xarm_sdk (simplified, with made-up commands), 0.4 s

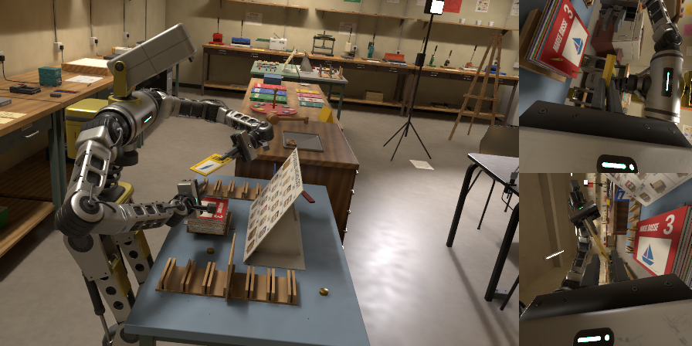R 315 -70 181, 23 97 -1, 23 -6 -97, 21. L 358 111 223, -64 -66 -39, -47 -5 88, 4. Base. Camera 512 -1387 742, -1 94 -35, 99 5 10
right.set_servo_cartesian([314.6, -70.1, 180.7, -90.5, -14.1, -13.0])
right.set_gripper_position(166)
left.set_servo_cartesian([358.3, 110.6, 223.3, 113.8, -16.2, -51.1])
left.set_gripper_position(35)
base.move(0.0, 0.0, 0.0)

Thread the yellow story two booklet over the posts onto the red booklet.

right.set_servo_cartesian([332.8, -26.4, 204.3, -89.0, -21.8, 0.7])
left.set_servo_cartesian([369.0, 92.9, 224.8, 107.6, -14.8, -47.4])
left.set_gripper_position(4)
